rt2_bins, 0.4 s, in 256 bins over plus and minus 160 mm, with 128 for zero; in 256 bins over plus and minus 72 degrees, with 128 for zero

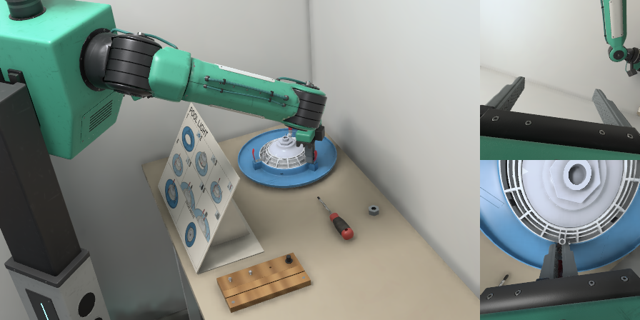R 601 -406 48, 0 0 -100, 100 9 0, 8. L 412 -59 407, 57 -78 27, 14 -23 -96, 110. Base. Camera -864 -1083 1202, 69 44 -58, 47 -88 -10

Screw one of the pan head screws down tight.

0 130 127 128 128 128 59 244 128 128 128 128 128 128 0 128 128 128
